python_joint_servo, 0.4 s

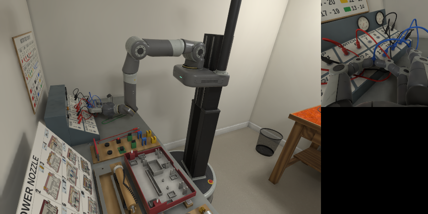R joints -15 82 -10 101 63 -93 146, 720 -86 73, 90 -41 -15, -43 -85 -30, 3, tips 0 -16 159, 30 95 176, 0 11 161, -30 95 176. Torso joints 921. Base. Camera 570 1034 609, -26 -87 -43, -96 26 6
arm.servo_j([-0.257, 1.430, -0.182, 1.770, 1.103, -1.622, 2.547])
arm.gripper.move(0.003)
arm.move_thumb(0.000, -0.016, 0.159)
arm.move_index(0.030, 0.095, 0.176)
arm.move_middle(0.000, 0.011, 0.161)
arm.move_ring(-0.030, 0.095, 0.176)
torso.move(0.921)
base.move(0.000, 0.000, 0.000)

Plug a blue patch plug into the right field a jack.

arm.servo_j([-0.255, 1.443, -0.182, 1.752, 1.101, -1.615, 2.538])
arm.gripper.move(0.000)
arm.move_thumb(0.000, 0.004, 0.146)
arm.move_middle(0.000, -0.018, 0.139)
